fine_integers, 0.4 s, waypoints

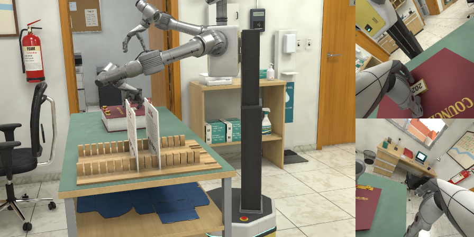R 556 76 1231, 0 0 -100, 100 0 0, 104, tips 9 -10 133, 25 112 135, 7 113 135, -11 113 131. L 511 313 930, 1 0 -100, 87 50 0, 25, tips 15 -22 122, 17 -80 124, 7 -47 76, -11 -44 68. Base. Camera -141 2233 1333, 20 -95 -23, -98 -20 -3
55650,7627,123054,-22215,-22213,44,10370,876,-996,13308,2490,11224,13492,653,11268,13535,-1139,11307,13135,51117,31270,92967,15669,27140,-7,2503,1504,-2231,12221,1670,-7969,12361,668,-4740,7633,-1070,-4423,6755,0,0,0

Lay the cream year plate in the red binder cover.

55658,7624,123051,-22208,-22209,27,10370,877,-993,13308,2491,11221,13493,655,11266,13535,-1140,11305,13136,51026,31321,95744,15713,27217,4,3268,1403,-1511,12495,1671,-8604,12666,669,-4702,7908,-1070,-4340,7053,6,0,-1
